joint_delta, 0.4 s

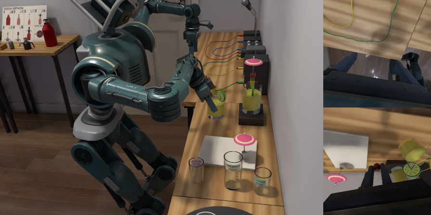R joints 94 32 -91 124 68 -82 -106, 421 -47 128, 42 14 -89, -33 94 -1, 20. L joints 34 110 -23 130 110 -89 30, 281 390 182, 0 0 -100, 0 -100 0, 110. Torso joints 325. Base. Camera 531 -1125 742, -24 84 -49, 97 23 -8

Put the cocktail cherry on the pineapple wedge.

R528377537459550542393496 L501500498500499502500500 B500500500
